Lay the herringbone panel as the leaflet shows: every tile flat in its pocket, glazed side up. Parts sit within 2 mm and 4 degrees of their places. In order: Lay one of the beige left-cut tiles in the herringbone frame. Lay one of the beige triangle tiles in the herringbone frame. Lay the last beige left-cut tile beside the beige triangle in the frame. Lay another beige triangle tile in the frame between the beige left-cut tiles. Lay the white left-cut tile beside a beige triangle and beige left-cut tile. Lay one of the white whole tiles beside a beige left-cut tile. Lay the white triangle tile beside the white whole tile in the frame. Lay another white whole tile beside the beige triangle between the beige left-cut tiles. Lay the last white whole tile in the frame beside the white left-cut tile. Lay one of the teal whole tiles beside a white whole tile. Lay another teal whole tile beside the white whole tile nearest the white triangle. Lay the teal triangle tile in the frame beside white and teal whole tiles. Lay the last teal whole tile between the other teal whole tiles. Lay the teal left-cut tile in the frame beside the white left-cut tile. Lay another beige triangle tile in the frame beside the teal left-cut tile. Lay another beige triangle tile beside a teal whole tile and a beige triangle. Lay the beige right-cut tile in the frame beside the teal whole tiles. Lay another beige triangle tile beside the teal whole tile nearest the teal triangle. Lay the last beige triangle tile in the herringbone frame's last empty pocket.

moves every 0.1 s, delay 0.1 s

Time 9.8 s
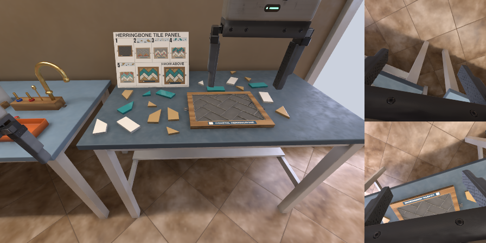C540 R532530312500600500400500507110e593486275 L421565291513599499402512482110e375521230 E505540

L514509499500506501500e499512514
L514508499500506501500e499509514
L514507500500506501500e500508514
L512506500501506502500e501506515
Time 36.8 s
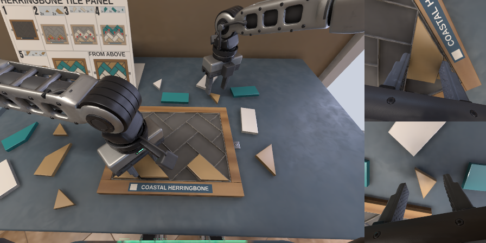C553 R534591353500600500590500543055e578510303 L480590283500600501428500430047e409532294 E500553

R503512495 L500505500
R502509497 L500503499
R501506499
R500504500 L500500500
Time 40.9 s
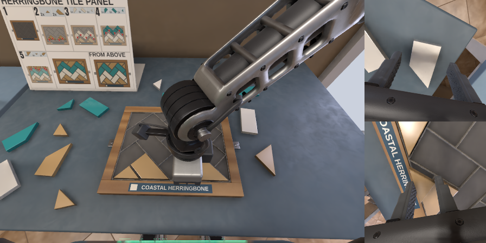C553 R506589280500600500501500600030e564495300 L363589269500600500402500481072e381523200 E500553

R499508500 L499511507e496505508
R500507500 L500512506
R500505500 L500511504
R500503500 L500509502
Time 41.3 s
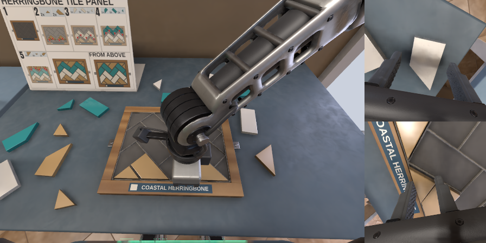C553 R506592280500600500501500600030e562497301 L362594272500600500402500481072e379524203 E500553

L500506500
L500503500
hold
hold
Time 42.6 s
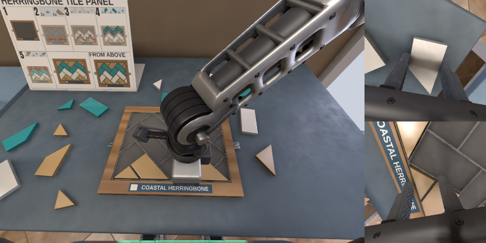C553 R506590280500600500501500600039e562496301 L362594272500600500402500481047e379524204 E500553

R506488522501513502500 L514479507500516500500
R509494536501522503500 L522484510499526500500
R512498549501530504500e528501495 L529492513499534500500e497502508
R514500556502535505500e526503495 L533497514500538500500e496503510
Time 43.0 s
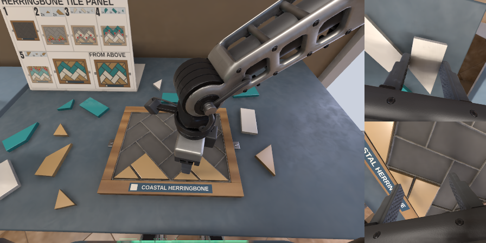C553 R509586291497600501525500597071e571495299 L369586276499600500400499509047e379523204 E500553

R515500560503537505500e522504496 L534500514500540499500e496502512
R515500560504537505500 L535500513500540499500e495502514
R515500560504537504500 L535500513500541500500
R515500560505537503500 L535500512500541500500
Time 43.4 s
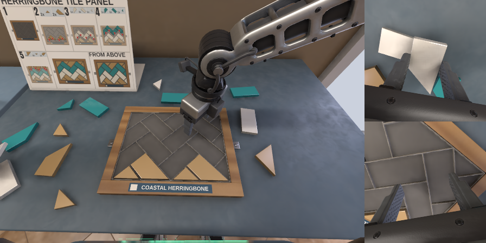C553 R515586316492599509572500570071e580496298 L384586282500600500423500563047e377524209 E500553

R515500560506538502500 L535500511500540500500
R514500560506537502500 L535500511500540499500
R514500560506537501500 L535500510500540499500
R514500560506537500500 L535500509500540500500
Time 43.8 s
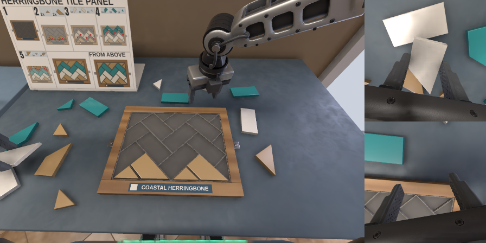C553 R522586345497598520599500515071e578500300 L401586287500600500479500598047e375524220 E500553

R514500560507537500500e477517511 L536500508500541500500
R514500558507536499500e472522512 L536499507500541500500
R513502553506533498500 L536499506500540500500
R509503545505528498500 L535500506500540500500
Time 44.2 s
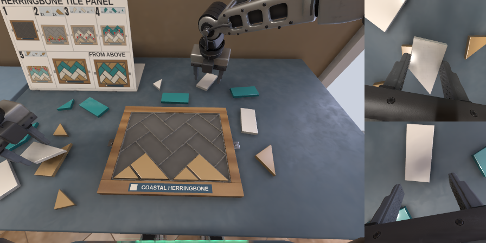C553 R528586369511596526593499463071e567509304 L416586290499600500538500592047e374525232 E500553

R505504529503518498500 L536500505500540499500
R502503514502509499500 L537500505500540499500
R500501505 L537500503500540500500
R500500502501501500500 L536500503500541500500e508499538
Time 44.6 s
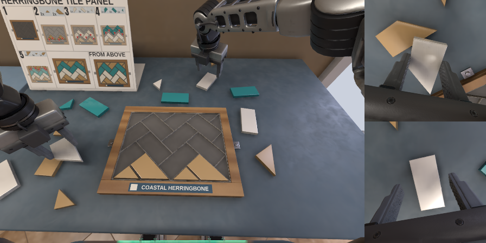C553 R529587378517595527585500447071e559515306 L431586292499600500584500555047e376527247 E500553

L536499502500541500500e511499537
L537499502500540500500e514501539
L538500500500540500500e516501539
L537500500500540499500
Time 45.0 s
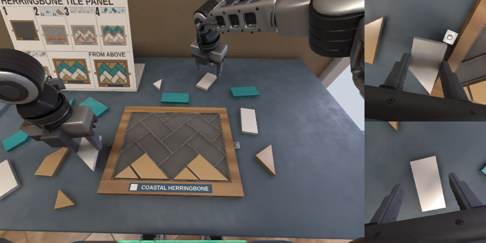C553 R529587378517595527584500446071e559515306 L445586293499600500600501505047e380527259 E500553

L537500499500540499500
L536501499500539500500
L533503498500536500500
L528505498500530500500
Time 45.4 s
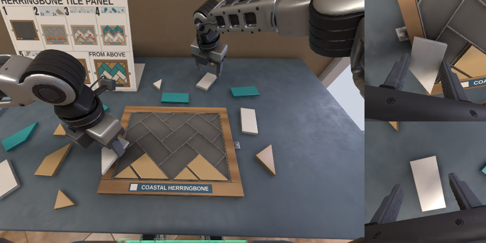C553 R529587378517595527584500446071e559515306 L462586293500600501583501444047e392528279 E500553

L519506499500520499500
L510505499500511499500
hold
hold
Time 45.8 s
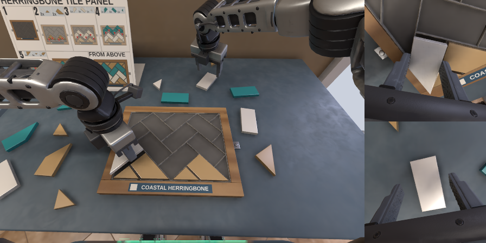C553 R529587378517595527584500446071e559515306 L467588292500600500570500428047e396529283 E500553

hold
hold
R500505499 L500503500
R500510499 L501506500
R500514499 L501507500
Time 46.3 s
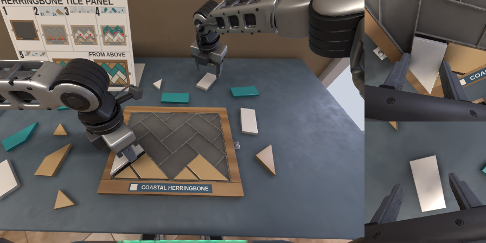C553 R529588378517595527584500446071e559515306 L467589292500600501570500428047e396529283 E500553

R500514499e503512501 L500506500
R500513499 L500505500
R500510499 L500503500
R499506500500499500500
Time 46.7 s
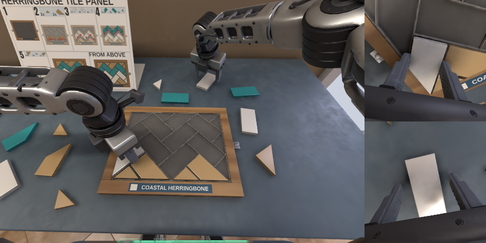C553 R529594377517595527584500446071e559520306 L468592292500600501570500428047e396531283 E500553

R500504500
hold
hold
hold
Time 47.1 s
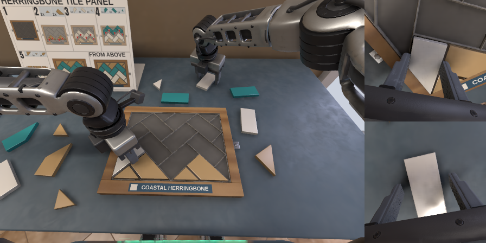C553 R529596377517595527585500447071e559521306 L468592292500600501570500428047e396531283 E500553

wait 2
R500500500500500500460 L500500500500500500510
R500500500500500500460 L500500500500500500509
R500500500500500500460
R500500500500500500490
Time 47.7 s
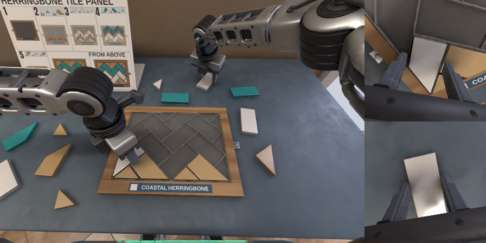C553 R529596377517595527585500447047e559521306 L468592292500600501570500428056e396531283 E500553

R500498500500500500490 L500499500
R500495500500500500490 L500495500
R499488498500499500500 L500490502
R499480494500497500500 L501485505501499500500
R497477484500492500500 L502486515502496498500
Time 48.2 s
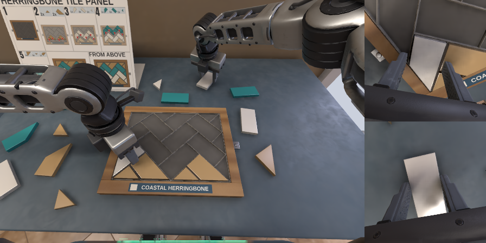C553 R529592377517595527585500448047e561517306 L468589293500600501570500429056e396529283 E500553

R496482469500485500500 L504492530504492496500
R494489454499478500500 L506497545506488495500
R493495444499473500500 L508499556508485494500e506500506
R491499438499470500500 L508499563510483493500e509500508
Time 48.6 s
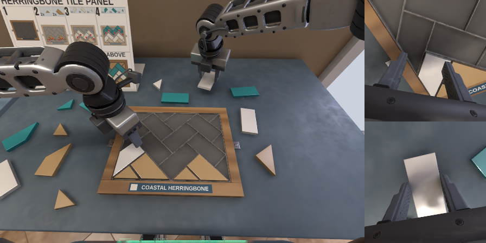C553 R527586362510595531596500471047e576505302 L470586307506600508579500439056e397529285 E500553

R491501436499469500500 L508500565511483493500e511500510
R491501435499469500500 L508500566512483494500e516504513
R491500436499469500500 L509500567512483495500e519504515
R491500436499468500500 L509500566512482496500
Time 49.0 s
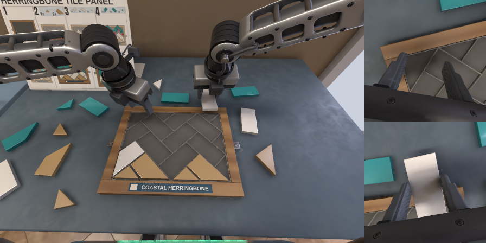C553 R524585335495595532599500516047e587498296 L473586335510596525592500460056e404529290 E500553

R491501436499468500500e515493490 L509500566513482496500
R491502439499470500500e509494493 L509500563513483497500
R492504446499474500500e505497497 L507501556511485498500
R494506458499479500500e502501500 L505503543509489499500
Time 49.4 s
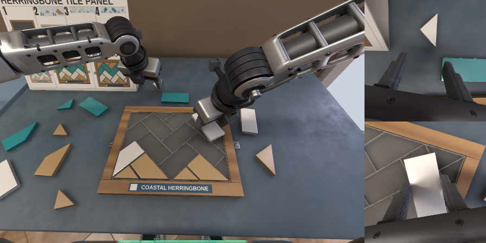C553 R521585312484595527585500553047e591496293 L476586359507591541598500482056e412531296 E500553

R497505475499487500500e500502501 L504502526506493499500
R498504488500494500500e499502501 L502502512
R499502496500498500500 L501501504502499500500
hold
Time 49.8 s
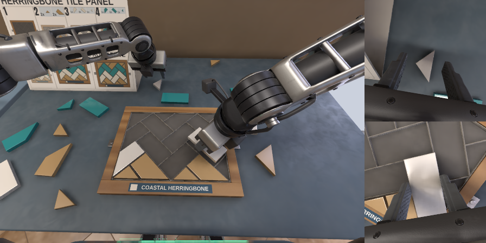C553 R519588299478595523572500569047e592497293 L477587371503587549600500493056e420532299 E500553

hold
hold
hold
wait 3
R500502500 L500505500
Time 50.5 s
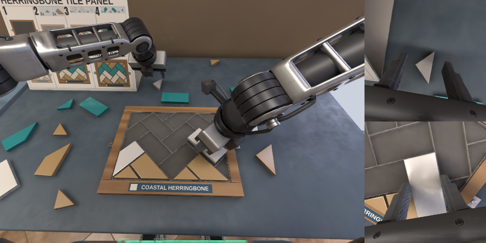C553 R519588299478595522572500570047e592497293 L477587371503587550600500494056e420532299 E500553

R499505500 L500510500500499500500
R499507500500499500500 L501513500
R499506500 L501513501
R500504500 L501511501
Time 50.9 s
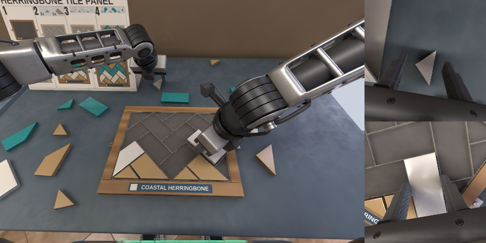C553 R519590299478595522571500570047e591499294 L477591372502587550600500495056e421535299 E500553

R500503500 L501510500
L500507500
L500504500
hold
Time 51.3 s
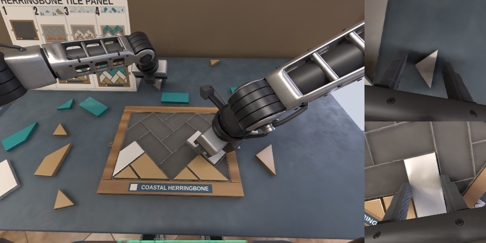C553 R519591299478595522571500570047e591499295 L478595372502587550600500494056e421536299 E500553

hold
hold
R500500500500500500510 L500500500500500500460
R500500500500500500509 L500500500500500500460
L500500500500500500464
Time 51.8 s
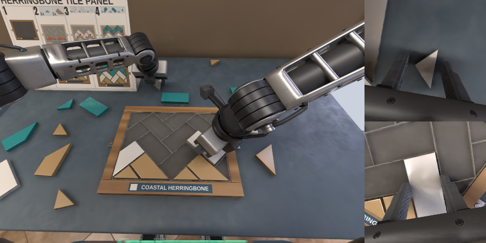C553 R519591299478595522571500570054e591499295 L478595372502587550600500494036e421536299 E500553

hold
R500498500 L500498500
R500495500 L500495500
R501491501500501500500 L501488498
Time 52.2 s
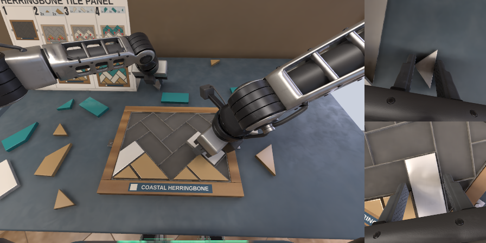C553 R519591299478595522571500570056e591499295 L478595372502587550600500494030e421536299 E500553

R504487502499502500500 L503480494
R512488508498508498516e508488491 L509479484
R523493517496516497500e511491489 L518485469500499500500
R534497526493524496500e521504489 L527492456
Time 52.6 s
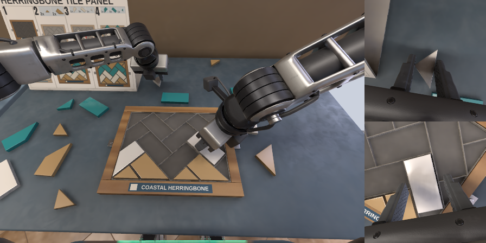C553 R522586302482596522577500564072e595495291 L480587367502587550600500495030e420533299 E500553

R544499533491531495500e527513488 L532497447
R550500536490535495500e526519489 L535499442499499500500
R551501537489535496500e523520490 L536501439
R548503535489533498500 L536501439
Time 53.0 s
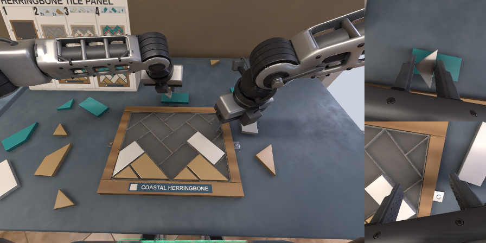C553 R541585316496599514597501523072e606502286 L494585344502587550600500496030e424533301 E500553

R543506531490529499500 L536502439500499500500
R532507523493522499500 L536501440
R519506514496513500500 L536500440
R508504506499506500500 L536500440499499500500e552504504
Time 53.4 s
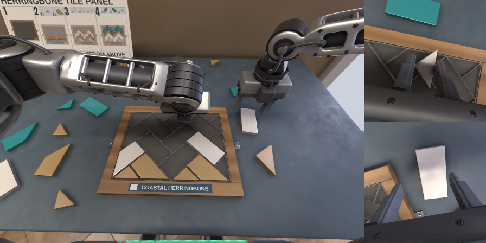C553 R556587327500600502599500488072e609506285 L508586322502586550600500497030e435535303 E500553

R503502502500502500500 L536500439e559489502
L534501443e562474498
L529503450500499500500e557478493
R499500500 L521504463e542491491
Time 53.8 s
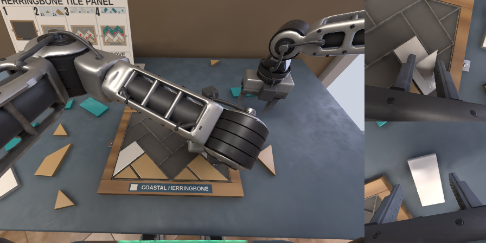C553 R558589328500600500598500482072e609507285 L523586297501586550600500498030e459532304 E500553

L512504478
L506502491
L502501497
hold
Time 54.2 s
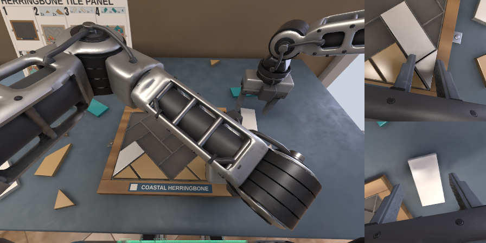C553 R558589328500600500598500482072e609507285 L529587286501587550600500499030e472530302 E500553

hold
hold
L500503500
L500506500
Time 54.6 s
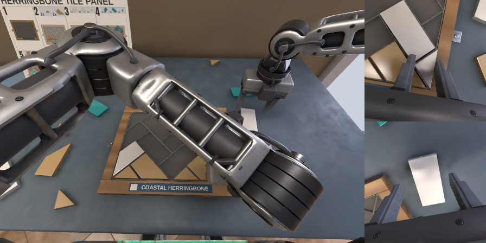C553 R558589328500600500598500482072e609507285 L529588286501587550600500499030e472530302 E500553

L500507500
L500507499500501500500
L500505499
L500503500
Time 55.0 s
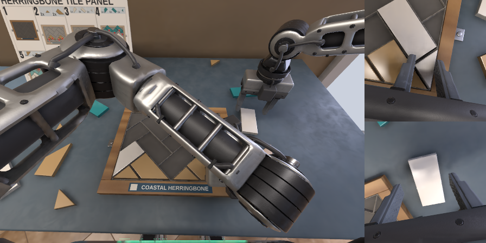C553 R558589328500600500598500482072e609507285 L529590286501587550600500498030e472531301 E500553

hold
hold
hold
L500500500500500500510
L500500500500500500509
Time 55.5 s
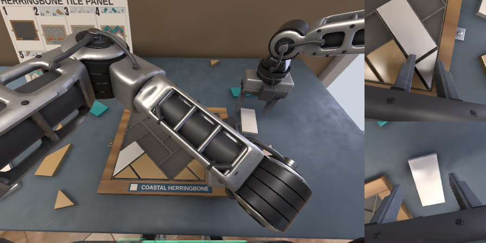C553 R558589328500600500598500482072e609507285 L529591286501587550600500498030e472531301 E500553

hold
hold
L500499500
L500496500
L499491501
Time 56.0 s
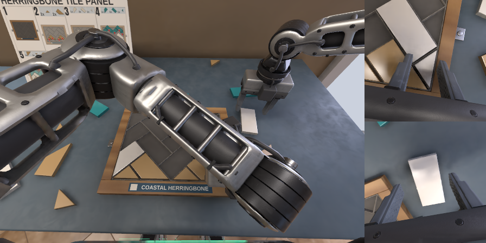C553 R558589328500600500598500482072e609507285 L529591286501587550600500498039e472531301 E500553

L497488502500499500500
L489489507499498500532
L475494515497496500500e472487508
L461498523496493500500e456482511
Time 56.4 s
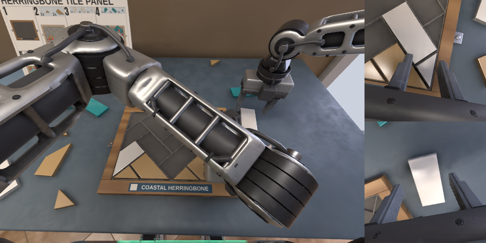C553 R558589329500600500598500482072e609507285 L527586287501587549600500499041e469529302 E500553

L450499528495491500500e442485508
L444500528494490500500
L442501525494490499500
L442500522494490499500
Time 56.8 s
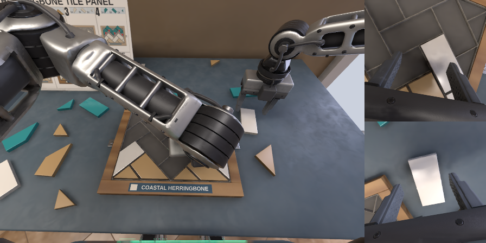C553 R558589328500600500598500482072e609507285 L504586299495591542599500513071e438524305 E500553

L441500519494490499500
L441500515494490499500
L442500511494490499500e439501470
L442500508494490499500e443503464
